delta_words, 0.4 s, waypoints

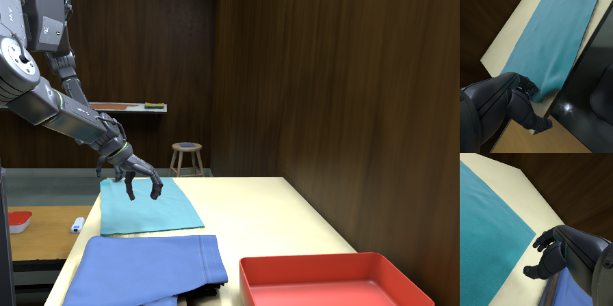R -212 348 967, 2 100 1, 92 -2 39, 39, tips 13 14 104, 18 66 105, 3 65 105, -11 66 102, -23 67 92. L -430 433 1385, -14 99 3, -97 -14 21, 60, tips 13 -3 104, 18 -76 105, 4 -76 105, -11 -76 102, -23 -78 91. Base. Camera 454, 1 23 97, 100 -4 0

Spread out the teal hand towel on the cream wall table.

R right 24 up 13 cw 3 open 1t500500500i500500500m500499500r500499500l500499500 L left 11 up 16 away 9 tipaway 0 close 1i500501500m500500500r500500500l500500500
